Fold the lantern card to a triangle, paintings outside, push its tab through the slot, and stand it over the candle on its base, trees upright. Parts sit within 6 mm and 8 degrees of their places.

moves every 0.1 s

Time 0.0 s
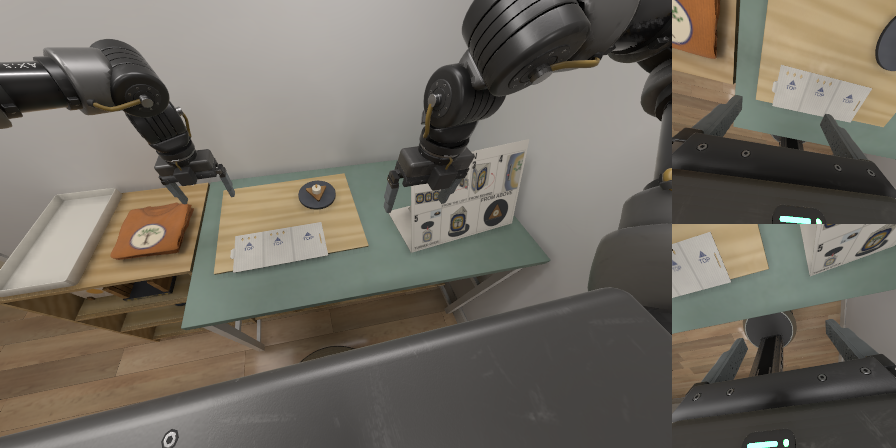C555 R542589326500600500598500522110e602513329 L416611350500600500598500522110e388524298

hold
B501500504
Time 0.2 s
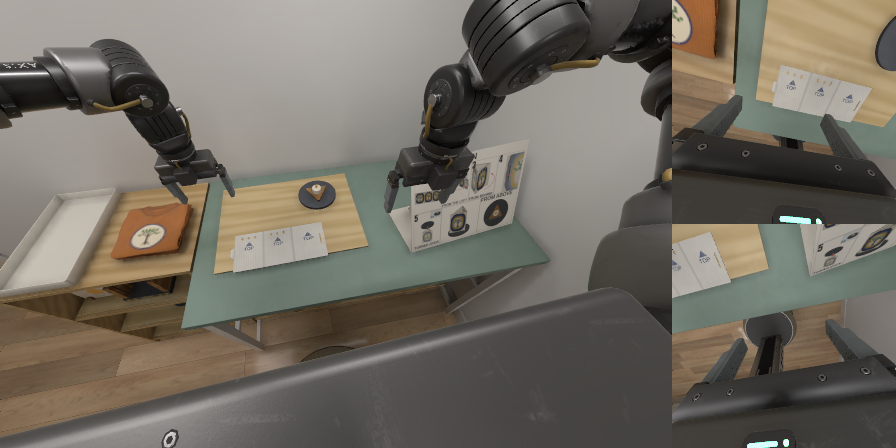C555 R542589326500600500598500522110e602513329 L416611350500600500598500522110e388524298

B503500515
B505500530
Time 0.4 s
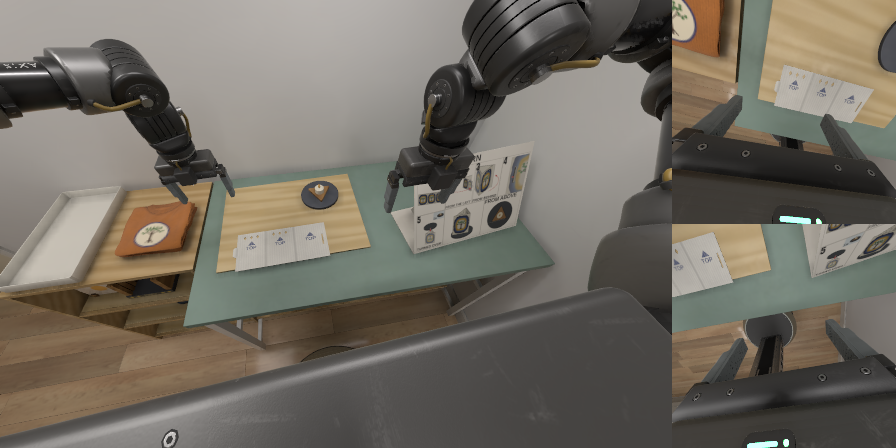C555 R542589326500600500598500522110e603513328 L416611350500600500598500522110e388524300

L497501500 B508500545
R496500501 B511501557
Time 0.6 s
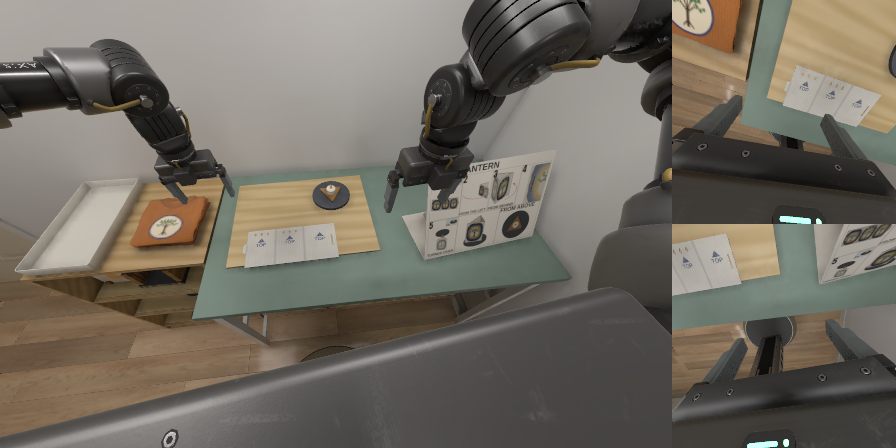C555 R542589326500600500598500522110e604513326 L416611350500600500598500522110e389524300

L497501499 B513501567
B513501572
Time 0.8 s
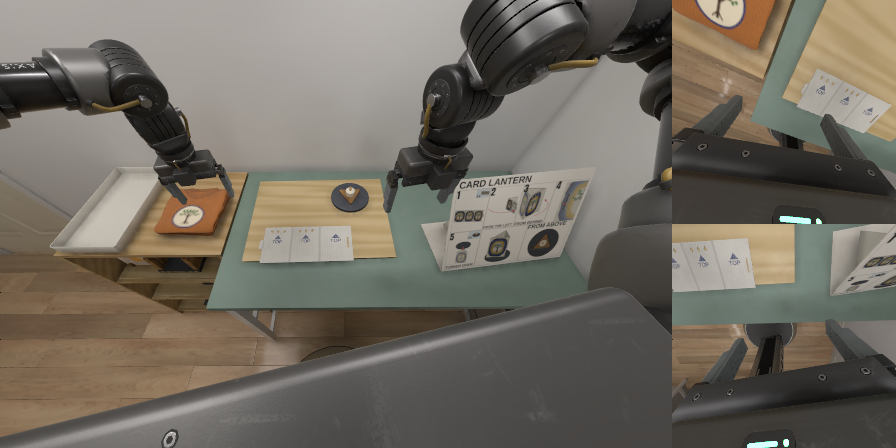C555 R542589326500600500598500522110e605513325 L416611349500600500598500522110e390524300

B513501574
R500499498 L500499499 B514501574
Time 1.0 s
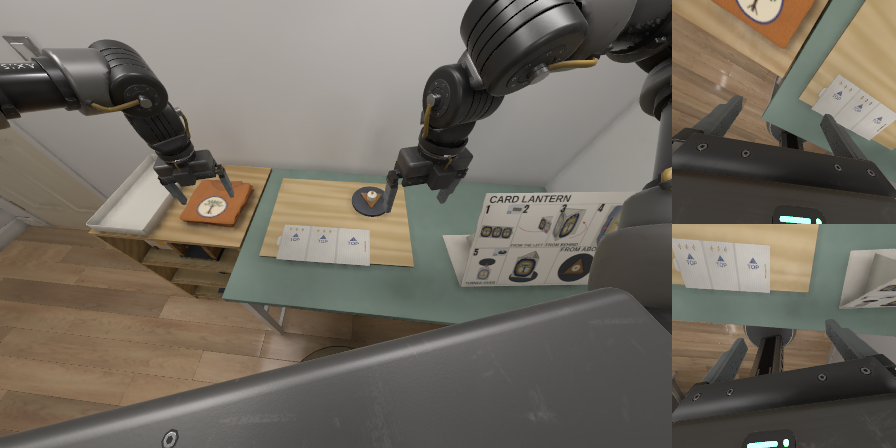C555 R542589326500600500598500522110e602513329 L416611349500600500598500522110e387524298

B513501571
B512501565
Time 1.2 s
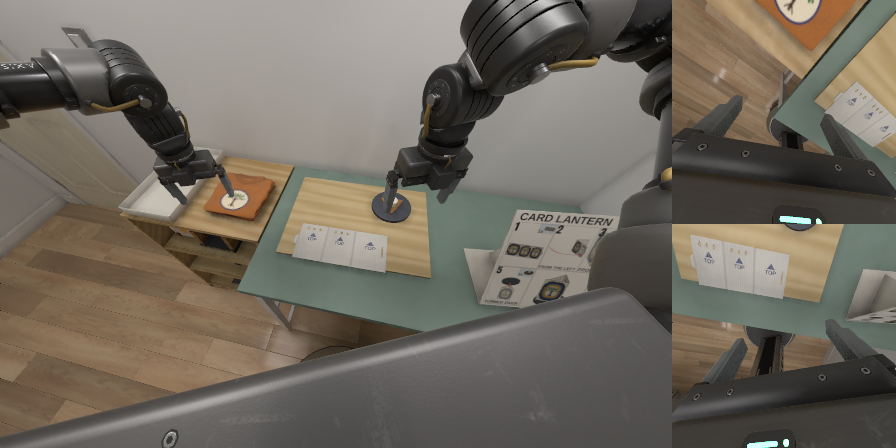C555 R541589326500600500598500522110e605513326 L415611350500600500598500522110e389524300

R500500500 L500500500 B510501554
B508500541
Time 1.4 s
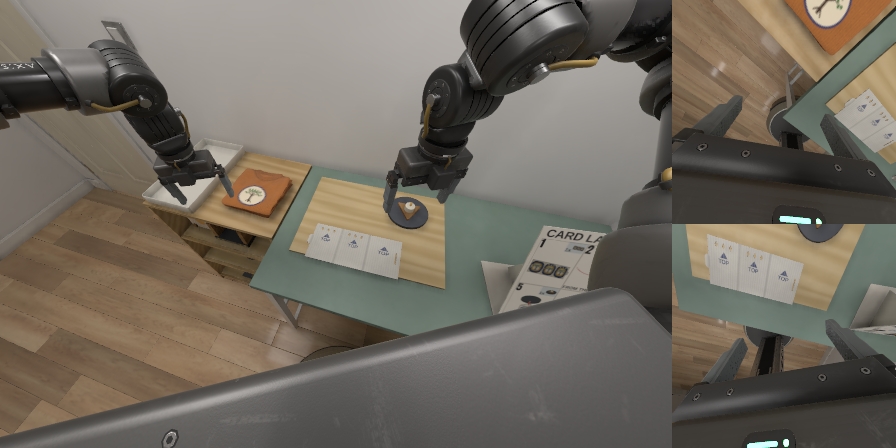C555 R542589326500600500598500522110e604513327 L416611349500600500598500522110e389524299

R503500499 L503498499 B505500528
B502500512
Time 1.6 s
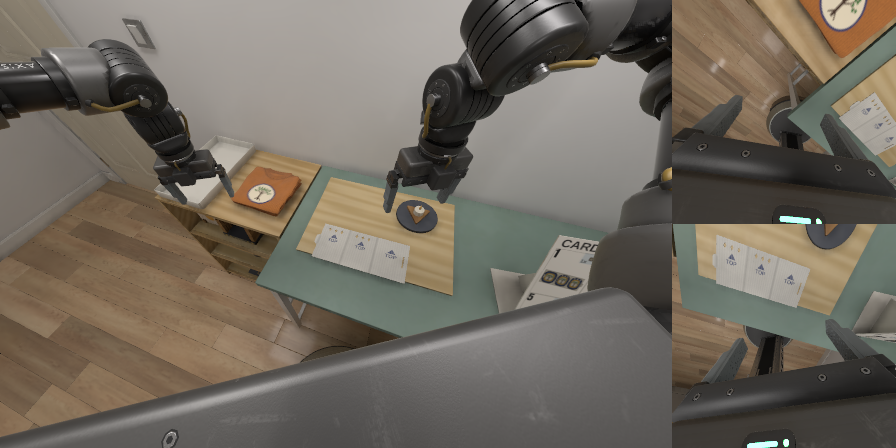C555 R542589326500600500598500522110e602513329 L416611350500600500598500522110e388524298

R503500499 L503499500
hold
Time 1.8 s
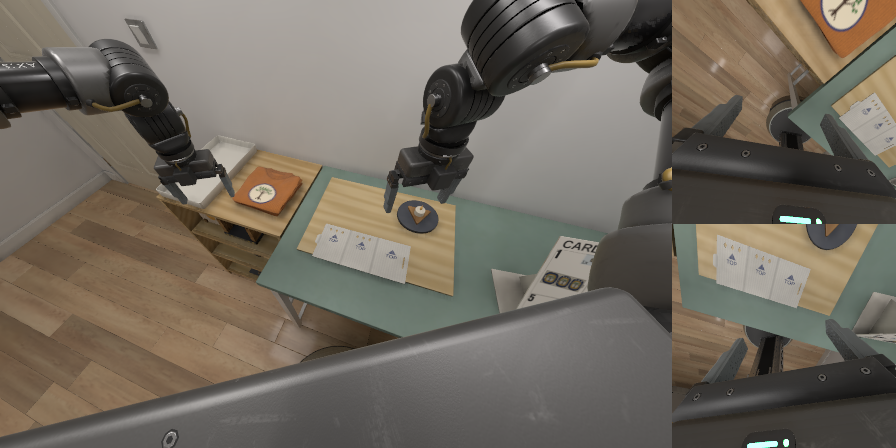C555 R542589326500600500598500522110e602513329 L416611350500600500598500522110e388524298

hold
hold
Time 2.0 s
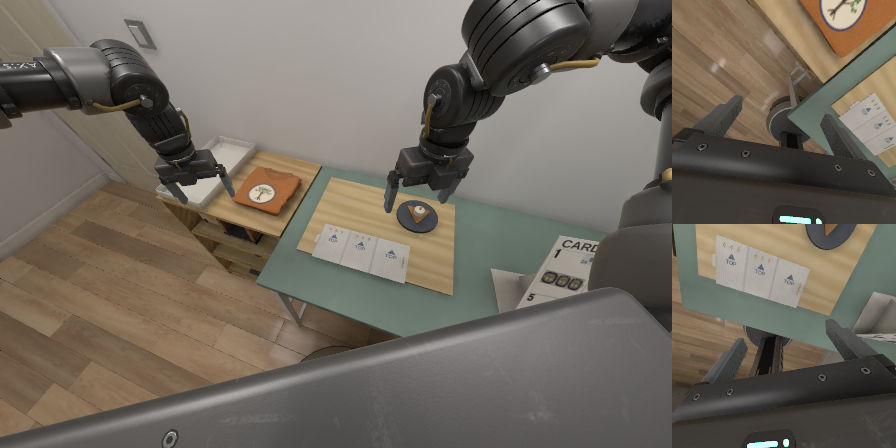C555 R542589326500600500598500522110e602513329 L416611350500600500598500522110e387524298

hold
hold
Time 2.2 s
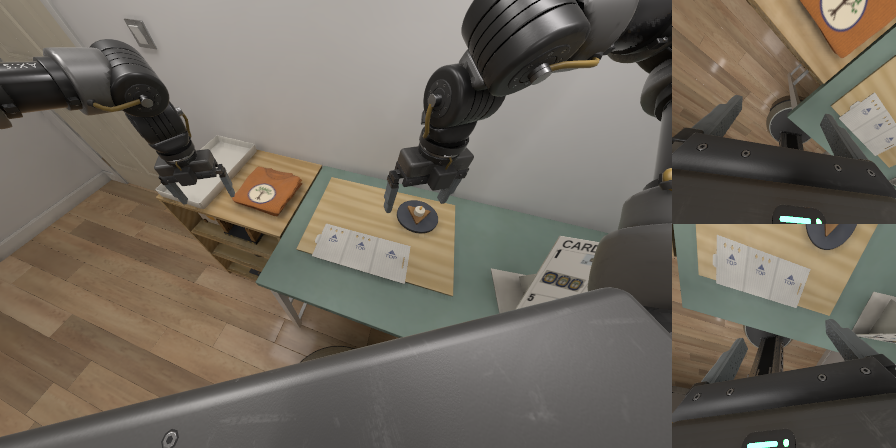C555 R542589326500600500598500522110e602513329 L416611350500600500598500522110e388524298

hold
R501500498497508503460e510497494 L503501499501501499460
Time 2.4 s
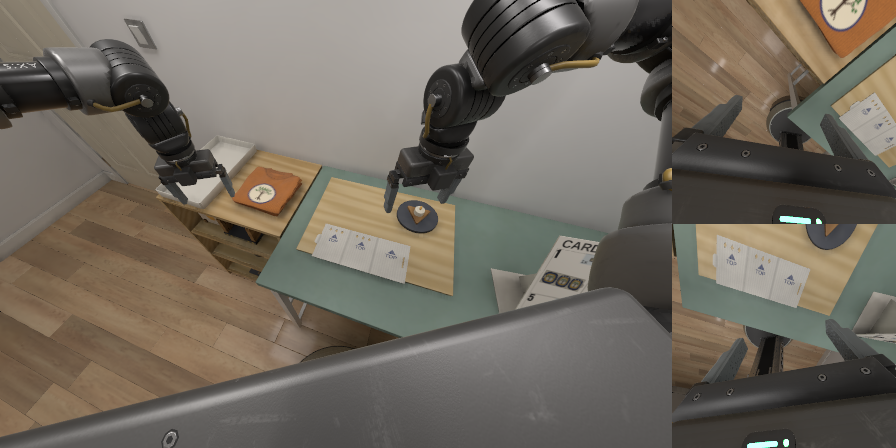C555 R542589326500600500598500521110e602513329 L416611350500600500598500522110e388524298

R500500495494517507460 L505503499501503498460
R500500493491526511460 L507504498502504497460
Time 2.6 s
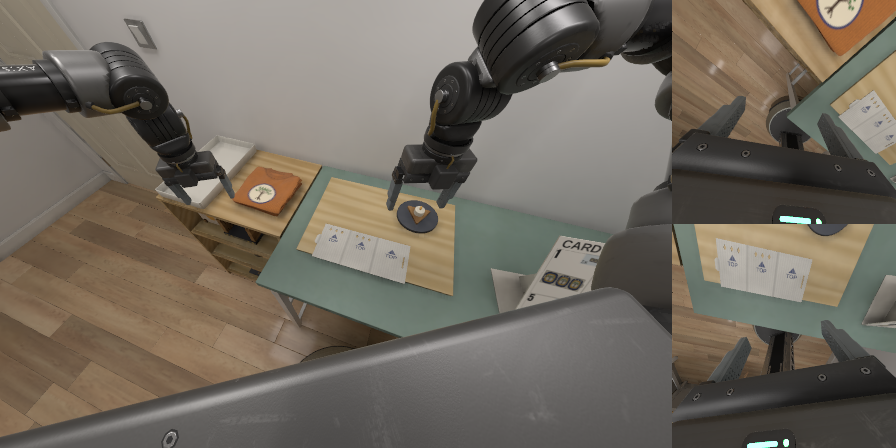C555 R542589325493600495600507506092e606513327 L417612350502600501598498519095e387524298

R501500493488531512460 L510505498502505496460
R501501493486533512466 L511506497502505495460
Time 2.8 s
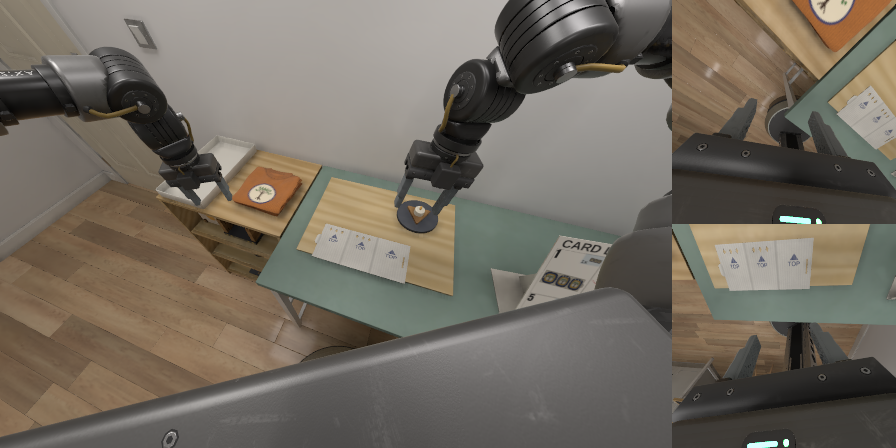C555 R542589324483598489597515481063e613518325 L419613349505600502599495515066e386525298

R501501493485533511500 L511506497502505495460
R500500494484533510500 L510506497503505495460
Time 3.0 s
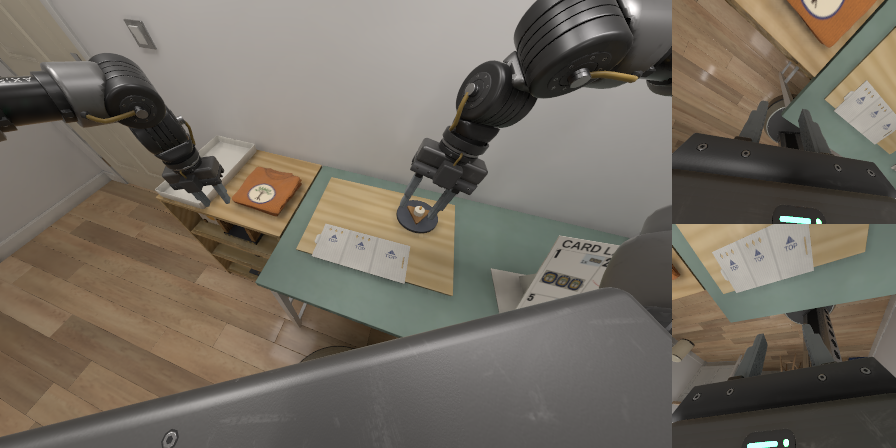C555 R542589322472595484588519457050e620523321 L421614348508600504599491512037e384526297

R500500494483534509500 L510506497503505495460
R500501495482533508500 L511507497503505495470
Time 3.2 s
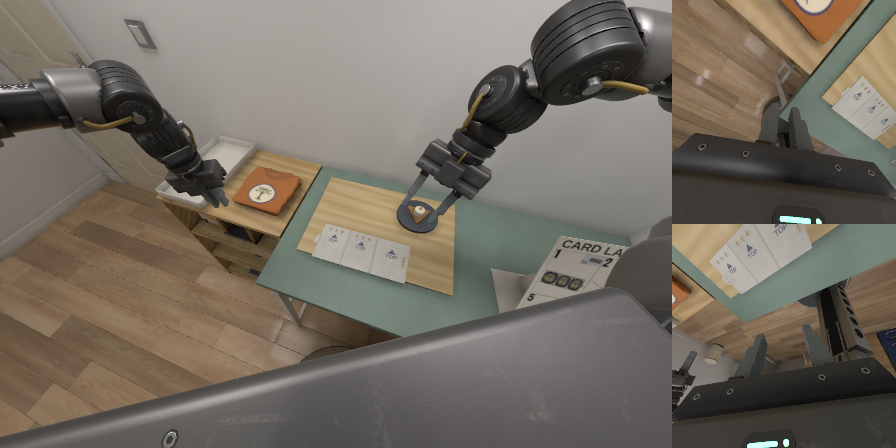C555 R542589321462590480574517435050e627528317 L424616348512599506599487508008e382528296

R500501495481532508500 L511507497503506495500
R501502496480532508500e525519475 L511507497503506495500
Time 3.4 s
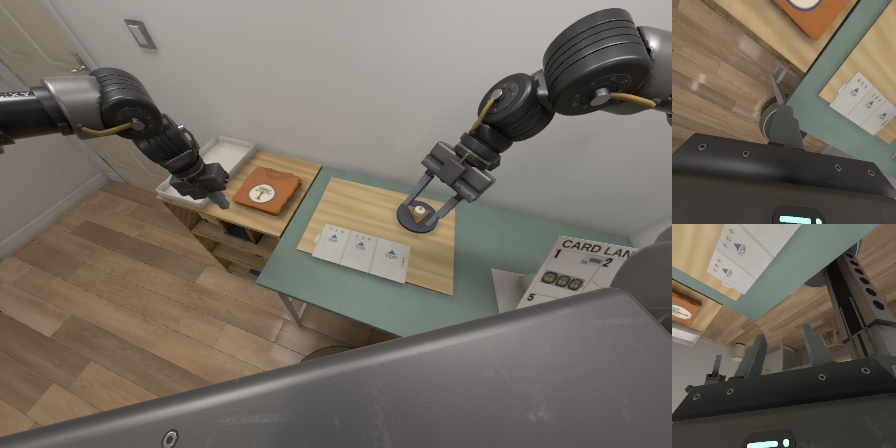C555 R542589320452585478556510418050e632533313 L426617347516598507599484503000e381530295

R501502496479531507500 L512507497503505495500
R500501497477530506500 L512508497503505495500
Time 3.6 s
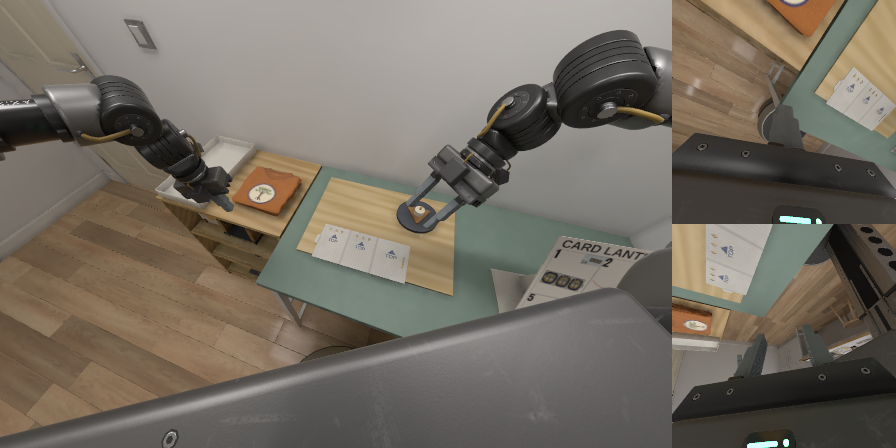C555 R542590320446581477541502409050e638536308 L428618347519598508598481500000e379531295

R500502497476529506500 L512507497503505495500
R501502498475529505500 L512508497503506495500
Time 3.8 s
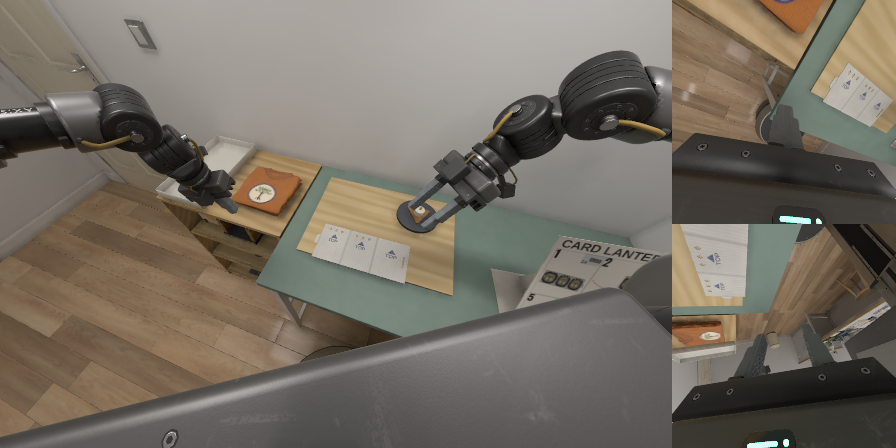C555 R542590319437574476521486403050e642540304 L430620346522597510597478496000e378533294

R502503498475528505500 L513508497503506495500
R502503499473527504500 L514507497504505495500
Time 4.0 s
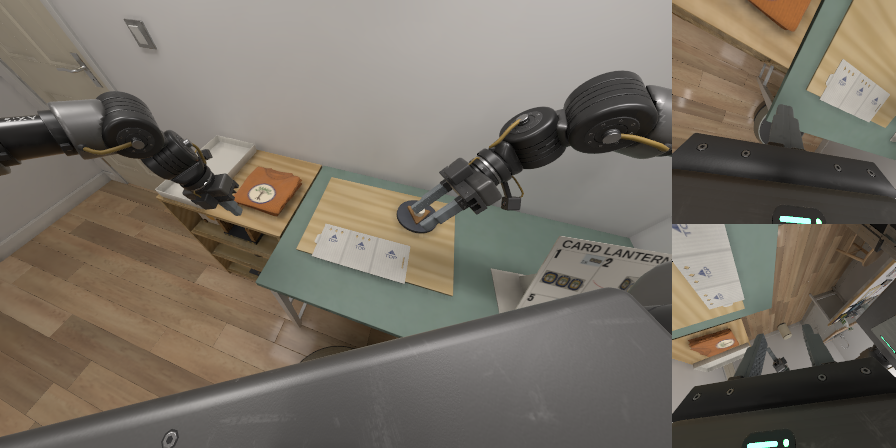C555 R543591319430568476502469405050e645544299 L433622346526596511596475491000e377535294

R501503499472526504500 L514508496504505495500
R501504500471525504500 L513508496504505495500
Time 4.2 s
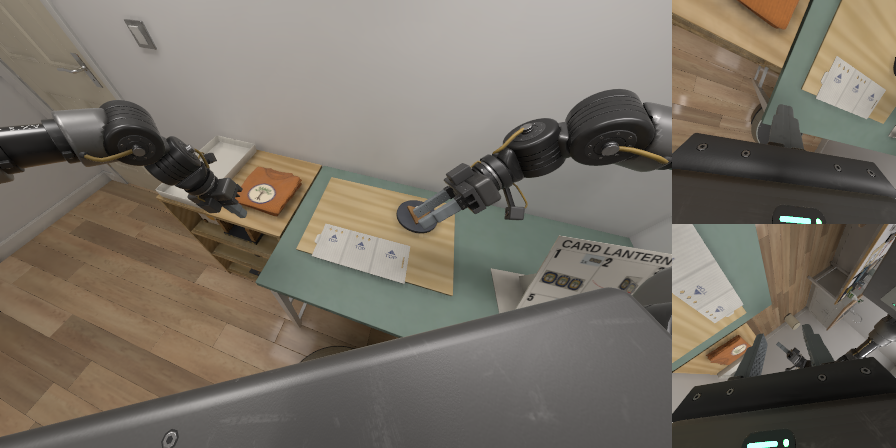C555 R543592319423559477482446418050e647546295 L437624345531594513595471486000e376538293

R501505501471524503500 L513509496503505495500e496508498
R502505501469523503500 L514509497504505495500
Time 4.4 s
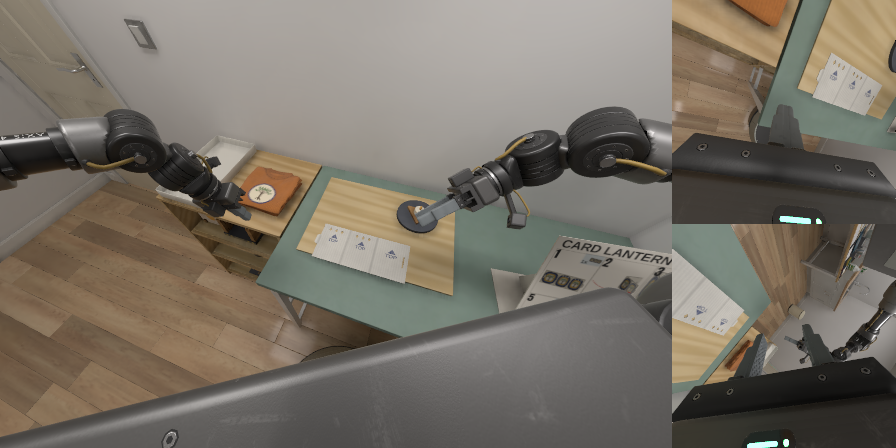C555 R543593319418553479471429435050e649548291 L440625344534593514593468482000e375540293

R502505501468522503500 L515509497504505495500
R502506502468520503500 L515509496504505495500
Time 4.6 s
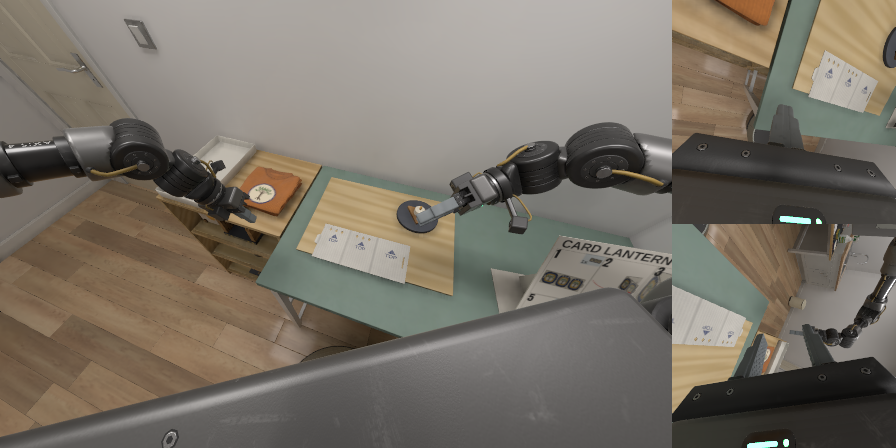C555 R544594319414546480464416459050e651550288 L443627344538591515591466478000e374542292

R502507502467519502500 L515509496504505495500
R502508503466518501500 L515509496505505495500
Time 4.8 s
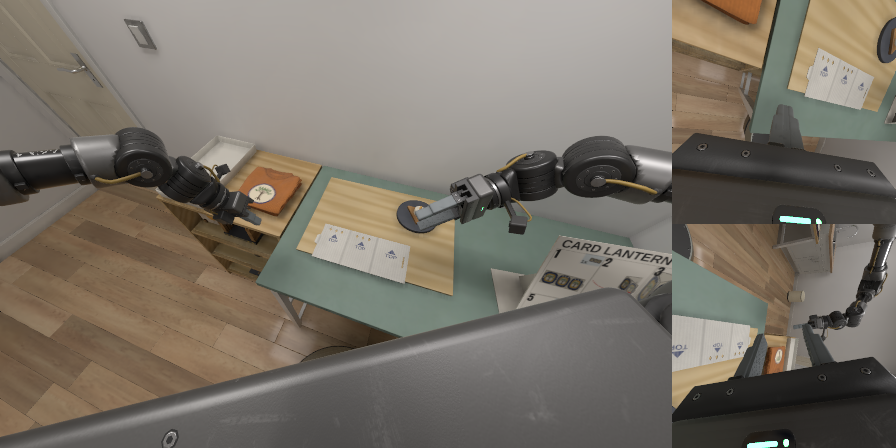C555 R544595320411542481462410478050e651551286 L445629343541590516590464474000e374545292

R501508503465516501500 L516510496505505495500
R501509504465515500500 L516510496505505495500
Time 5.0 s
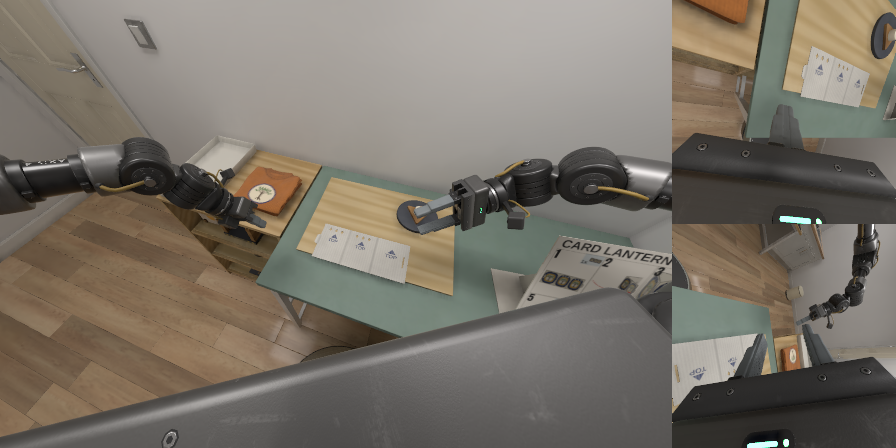C555 R545597320408536482462408512050e652552285 L449631342545587518587461469000e373548292

R502510505465514499500 L517510496505505494500
R502511505464512499500 L517510496505505494500
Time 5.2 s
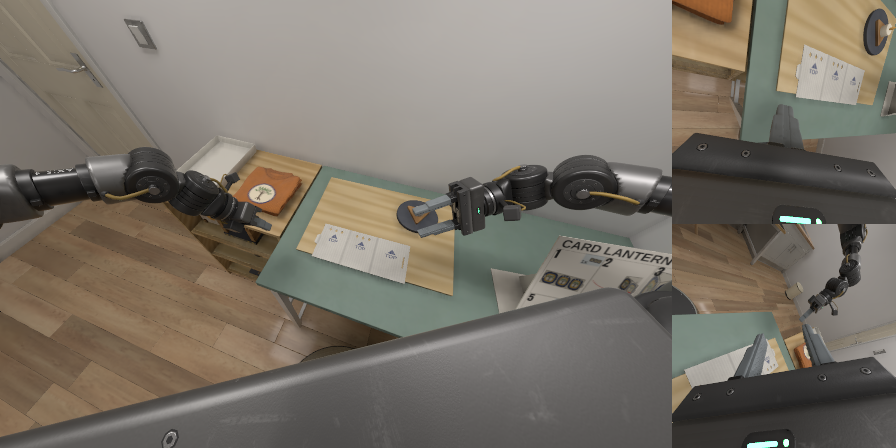C555 R545599321407533482463413533050e652553286 L452633342548585519585460465000e373551292

R502512505463511498500 L518510496505505495500
R501513506463509496500e495502512 L518511496506504495500e501514500
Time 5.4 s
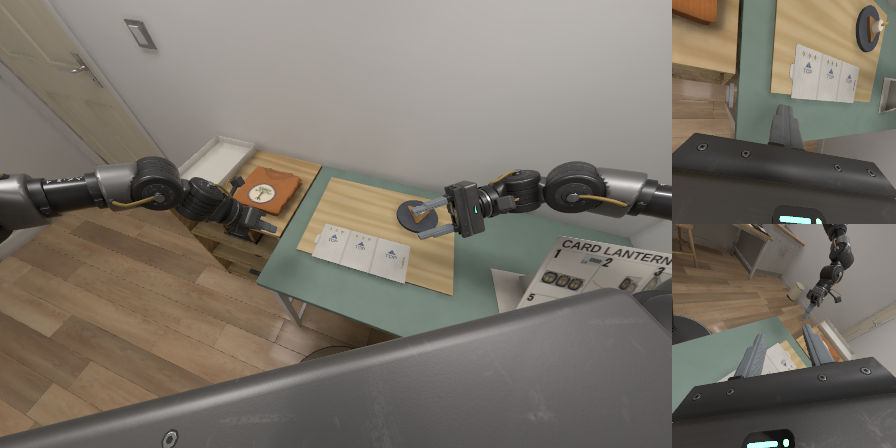C555 R545602323406529481466430563050e651554287 L457636341553582521581458460000e373555291

R502514507463508495500 L519512496506504495500
R501515508463506493500 L518512496506504495500
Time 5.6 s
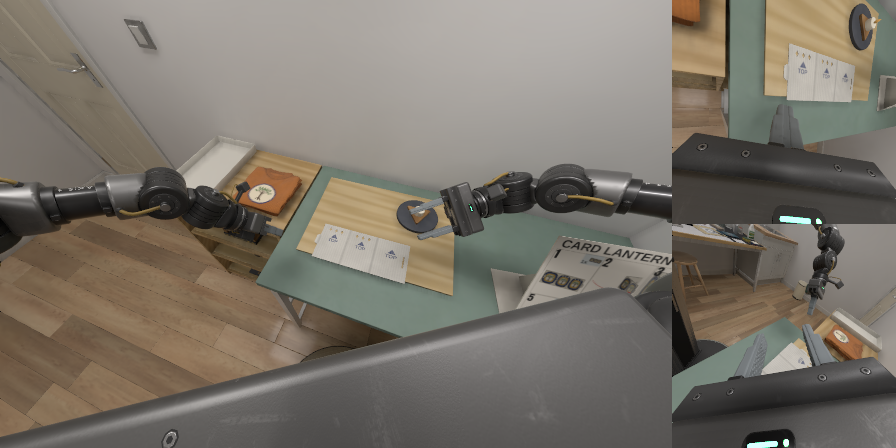C555 R546604324406528479467445576050e650555290 L460638340556580523579457457000e373557292

R501517508463505491500 L519512496506504495500
R501518509463504489500 L520513496506504495500
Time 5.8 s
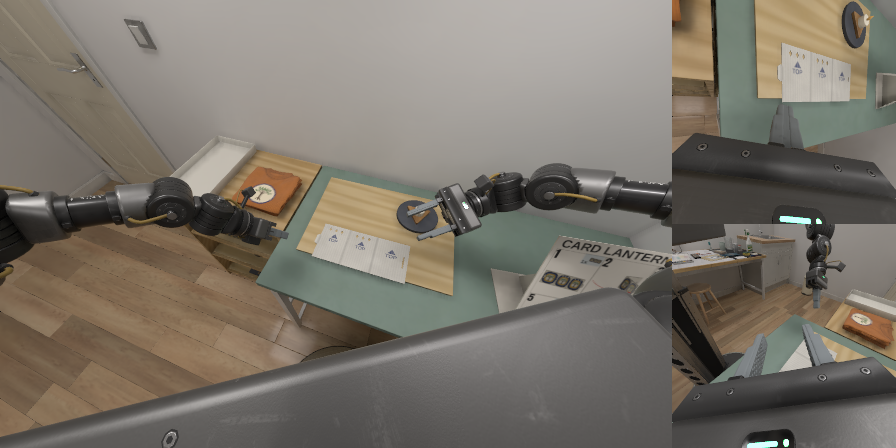C555 R546608326407528474467476591050e648556294 L465641339560576525576456451000e374562291

R501519510464502488500 L520513496506504495500
R501521511465501485500 L520513496506503495500
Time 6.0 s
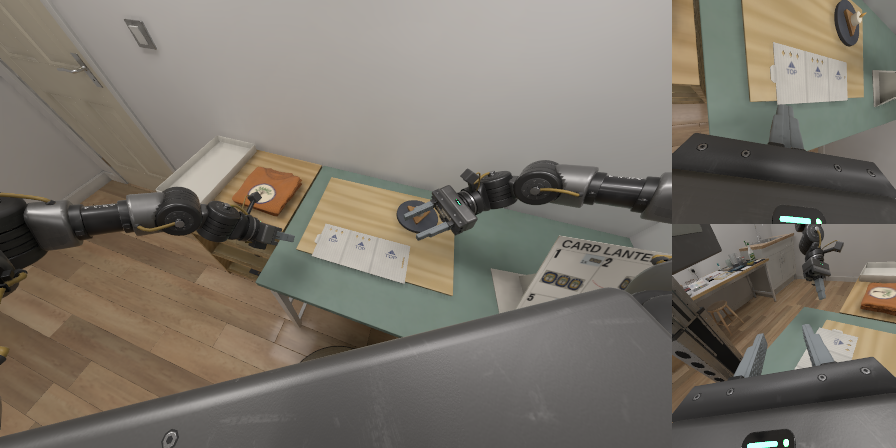C555 R546613328410528468467504594050e645558299 L469644338563573526573456448000e375566292

R501522512466499481500e476501535 L521513496506503495500
R501522513469498478500e471496538 L521513496506502495500
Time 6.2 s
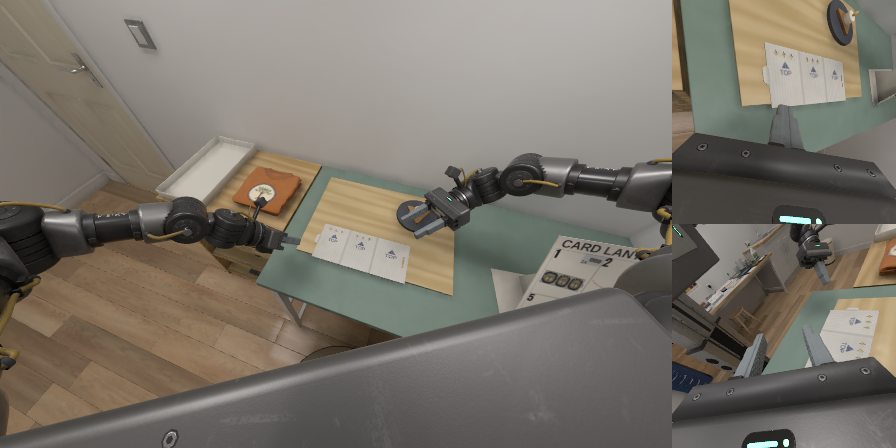C555 R547617331414532460469530590050e640559305 L473646337566570528570456444000e376571291

R500524514472497476500 L520514496506502495500
R500527514475496472500 L520515496506502496500
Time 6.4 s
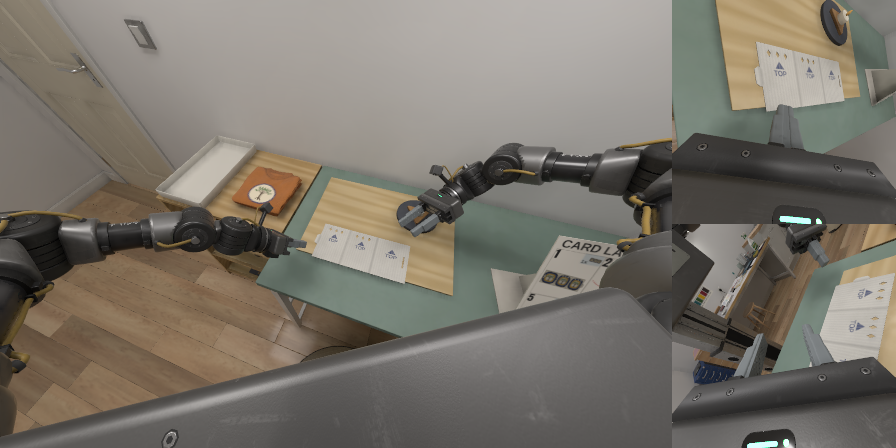C555 R547623334422538451475553581050e633558314 L478650337569566530568456441000e378576291

R501527515478494469500 L520515496506501496500e510522499
R502527517482493467500 L521515496506501496500e511521499
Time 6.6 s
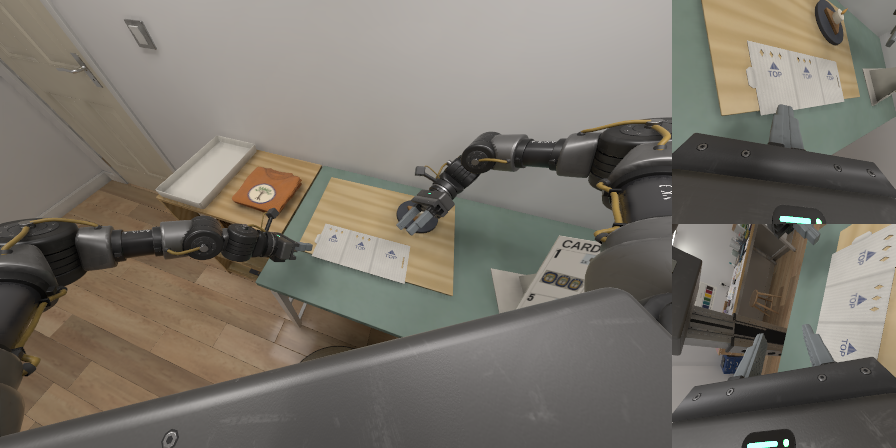C555 R547628337433546441485569571050e623556324 L482653336571563532566457439000e380580291

R502528518487493465500 L519515496505500496500
R502528519493493465500 L518514497505500497500
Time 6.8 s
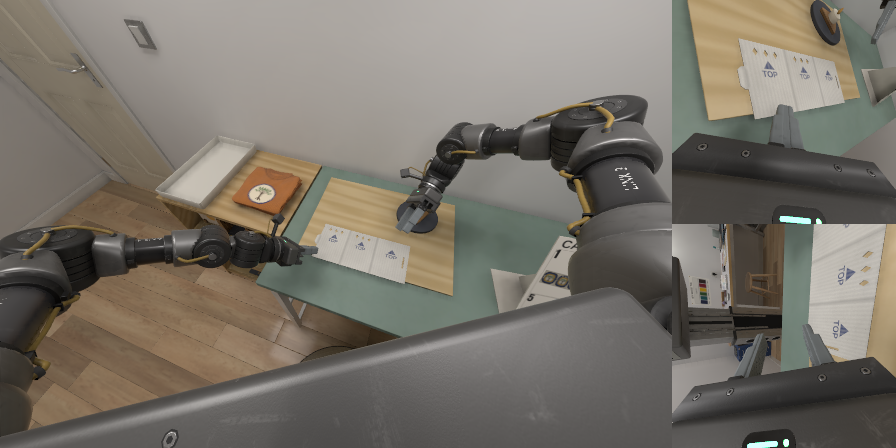C555 R548634340449555434500577564050e608554334 L486656335572560534565457437000e383585290

R503525518497492467500 L515514497504499498500
R503520515501492473500 L512512498503499499500
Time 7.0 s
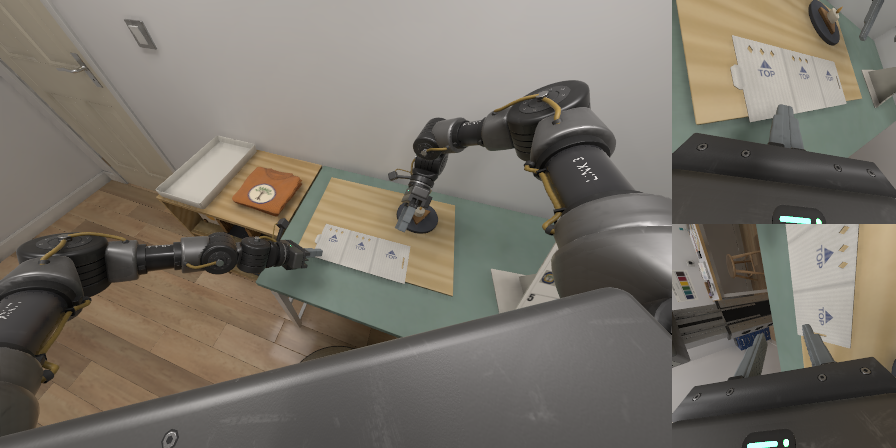C555 R548638344462562431512577563050e592552340 L489658335573559535565458436000e385589290

R502514511503493481500 L509511498502500499500
R503508506502496489500 L505506498
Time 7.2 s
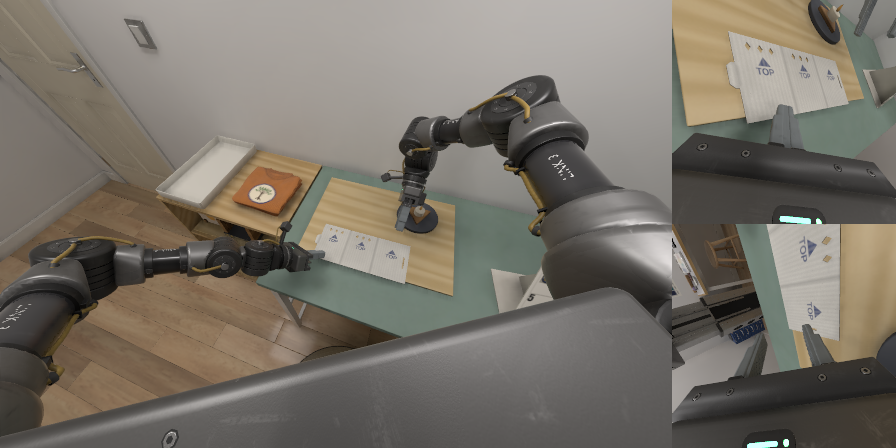C555 R549641346475568431520573565050e581552343 L491661335573558536565458436000e387592289

R502503502501498496500
hold
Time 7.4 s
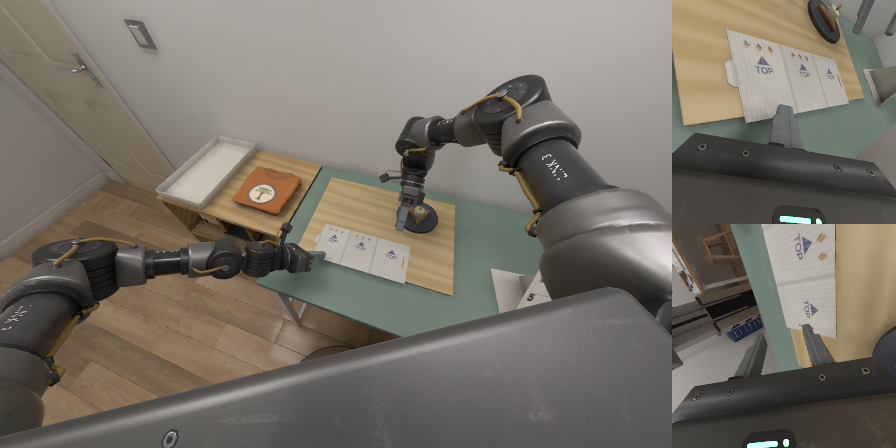C555 R549642347478569431521572566050e578552344 L491661334573558536564459436000e387593289

L500500500
L500501501
